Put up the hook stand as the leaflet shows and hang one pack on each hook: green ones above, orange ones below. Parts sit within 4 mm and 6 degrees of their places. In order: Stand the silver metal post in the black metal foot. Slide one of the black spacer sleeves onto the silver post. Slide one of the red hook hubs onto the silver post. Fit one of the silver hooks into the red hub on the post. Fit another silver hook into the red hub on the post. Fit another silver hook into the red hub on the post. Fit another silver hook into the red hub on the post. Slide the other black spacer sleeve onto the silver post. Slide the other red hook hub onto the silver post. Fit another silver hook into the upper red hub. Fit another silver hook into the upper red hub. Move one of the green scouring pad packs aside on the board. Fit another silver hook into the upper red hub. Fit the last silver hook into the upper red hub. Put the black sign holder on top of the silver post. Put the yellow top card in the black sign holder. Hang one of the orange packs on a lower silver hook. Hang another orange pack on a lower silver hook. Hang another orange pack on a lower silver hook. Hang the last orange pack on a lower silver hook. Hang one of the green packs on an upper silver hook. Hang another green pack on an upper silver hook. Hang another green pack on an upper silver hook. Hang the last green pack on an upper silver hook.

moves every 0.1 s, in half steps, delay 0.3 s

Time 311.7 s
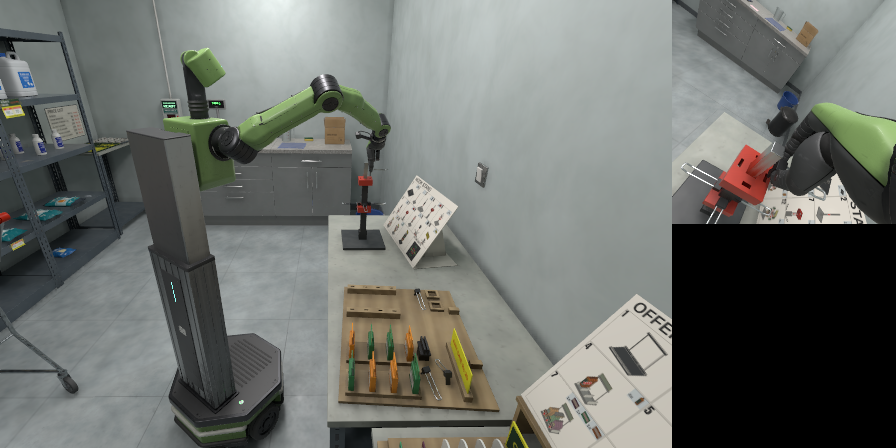C525 R541590605501600503501497600005t516533624i515561626m507545562r490543556e494513535

R500502500498496499500t501515495
R500506500497494497500
R500506500
R500504500
hold
hold
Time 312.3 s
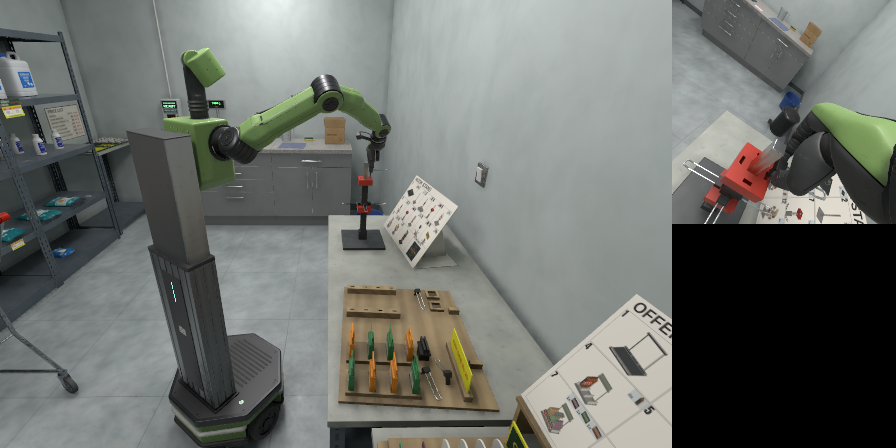C525 R541591605502600502498498600005t516533624i515561626m507545562r490543556e494513535

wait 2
Re499506502
R500506500e499512502
R500512500e499516502
R500514500t500514495i503484494e500514500
Re500508500
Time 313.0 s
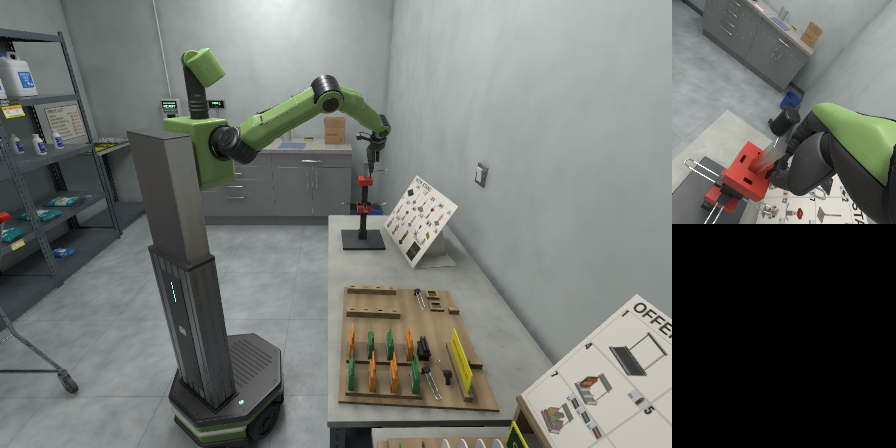C525 R541591605502600502498498600005t516533624i515561626m507545562r490543556e494514535

hold
hold
hold
hold
R500502500
